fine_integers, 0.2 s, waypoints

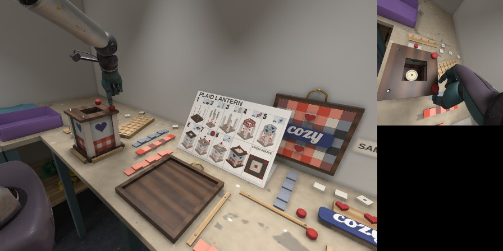R 459 335 235, -6 -16 -98, 42 89 -17, 21, tips 15 22 124, 15 72 126, 6 44 74, -10 41 66, -22 39 60. Base. Camera 152 -400 466, 67 62 -41, 69 -72 4
45896,33545,23523,-6734,-30303,2697,2147,1526,2152,12436,1499,7245,12566,636,4353,7416,-982,4058,6569,-2151,3914,5958,0,0,0

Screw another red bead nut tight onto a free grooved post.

45901,33650,23645,10088,-30116,1980,2216,1621,2163,12407,1499,7339,12569,633,4309,7357,-985,4069,6559,-2133,3914,5899,-17,35,1
